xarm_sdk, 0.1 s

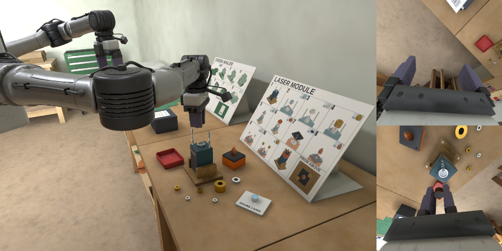R 441 -515 187, 0 0 -100, -95 -32 0, 19. L 441 -81 331, 0 0 -100, 0 -100 0, 94. Base. Camera -128 -963 495, 69 60 -40, 63 -77 -6
right.set_servo_cartesian([440.8, -514.7, 187.3, -179.9, -0.1, -71.2])
right.set_gripper_position(169)
left.set_servo_cartesian([441.0, -80.8, 330.5, 180.0, 0.0, 0.0])
left.set_gripper_position(850)
base.move(0.0, 0.0, 0.0)

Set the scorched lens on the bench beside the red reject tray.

right.set_servo_cartesian([460.3, -480.2, 177.3, -179.9, -0.1, -63.2])
right.set_gripper_position(115)
left.set_servo_cartesian([441.3, -80.4, 330.4, 180.0, 0.0, 0.0])
base.move(0.0, 0.1, 0.0)
